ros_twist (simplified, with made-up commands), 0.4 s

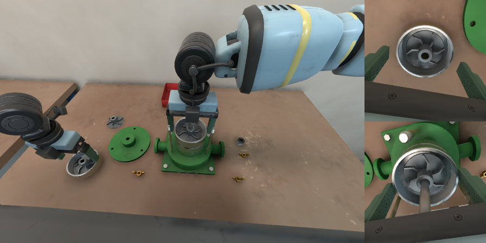R 438 -5 161, 0 0 -100, 0 -100 0, 102. L 365 365 66, -1 0 -100, 0 -100 0, 110. Base. Camera 192 5 483, 64 4 -77, 6 -100 0

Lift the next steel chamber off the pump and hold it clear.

right_twist: {linear: {x: 0.000, y: -0.001, z: 0.162}, angular: {x: 0.00, y: 0.00, z: 0.00}}
right_gripper: {position: 0.085}
left_twist: {linear: {x: 0.000, y: 0.000, z: 0.000}, angular: {x: 0.00, y: 0.00, z: 0.00}}
left_gripper: {position: 0.110}
cmd_vel: {linear: {x: 0.000, y: 0.000}, angular: {z: 0.000}}
